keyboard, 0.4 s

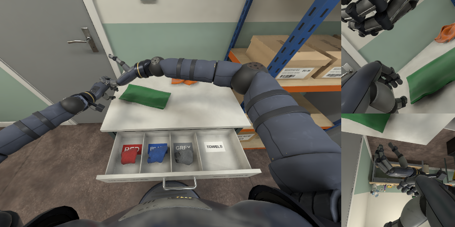R -265 264 454, -88 -33 34, -45 80 -40, 80, tips 15 -1 125, 21 94 125, 4 94 125, -12 95 122, -27 96 107. L -316 436 485, 17 82 55, -24 58 -78, 27, tips 15 -26 125, 21 -67 126, 4 -68 125, -12 -68 121, -27 -70 109. Base. Head -5 52. Camera 1311, 0 79 62, 100 0 0

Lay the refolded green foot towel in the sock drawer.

R> r1 w35 k31 e10 j10 x1 L> x1
